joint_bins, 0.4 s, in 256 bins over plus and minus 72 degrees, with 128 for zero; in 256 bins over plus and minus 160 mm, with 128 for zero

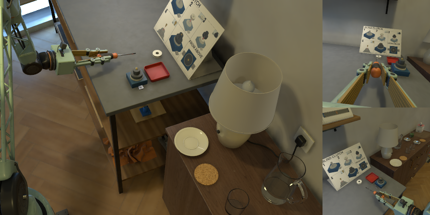R joints -75 58 112 -105 71 -8, 532 698 81, 96 6 -27, 5 -100 -3, 31. Torso joints 146. Camera 251 -539 1266, 27 56 -78, 92 -39 4

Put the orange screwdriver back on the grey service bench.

128 142 128 116 146 139 0 128
